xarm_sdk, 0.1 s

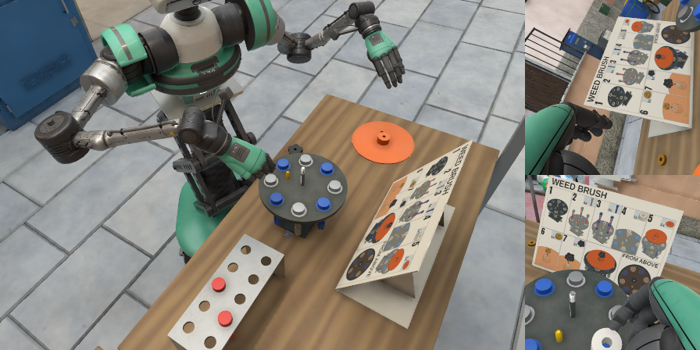R 509 -58 260, -19 41 -89, 91 41 0, 15, tips 15 26 124, 15 67 125, 7 45 65, -10 42 58, -22 41 52. L 419 450 253, 47 17 -87, -80 51 -33, 96, tips 15 12 123, 21 -106 124, 4 -106 125, -13 -107 122, -28 -104 102. Base. Camera 1066 -374 966, -57 32 -76, 54 84 -5
right.set_servo_cartesian([508.7, -57.5, 260.4, -179.8, -26.5, 114.2])
right.set_gripper_position(131)
right.move_thumb(15.4, 26.1, 124.3)
right.move_index(14.8, 67.4, 125.4)
right.move_middle(6.6, 44.5, 64.7)
right.move_ring(-10.1, 42.4, 57.6)
right.move_little(-21.6, 41.0, 52.3)
left.set_servo_cartesian([418.9, 449.7, 252.8, -159.2, 22.2, -114.4])
left.set_gripper_position(850)
left.move_thumb(15.1, 12.0, 123.1)
left.move_index(21.1, -105.6, 124.2)
left.move_middle(4.0, -106.2, 125.3)
left.move_ring(-12.6, -106.9, 121.5)
left.move_little(-28.1, -104.4, 102.2)
base.move(0.0, 0.0, 0.0)

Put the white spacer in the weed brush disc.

right.set_servo_cartesian([529.1, -1.7, 262.1, -179.8, -26.5, 122.2])
right.set_gripper_position(3)
right.move_thumb(16.4, 34.1, 122.3)
right.move_index(15.8, 59.4, 123.4)
right.move_middle(6.6, 44.6, 65.1)
right.move_ring(-10.5, 41.9, 56.9)
right.move_little(-21.2, 40.8, 52.5)
left.set_servo_cartesian([418.7, 449.8, 252.8, -159.2, 22.1, -114.4])
